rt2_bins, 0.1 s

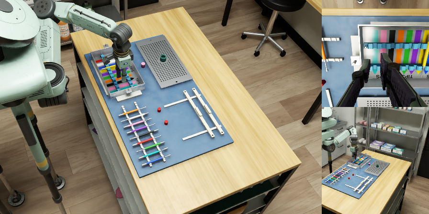R 541 42 106, 0 1 -100, 0 100 1, 20. Base. Camera 186 -983 1289, 30 54 -79, 91 -41 6

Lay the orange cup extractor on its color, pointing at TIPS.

0 127 109 126 128 128 128 213 128 128 128
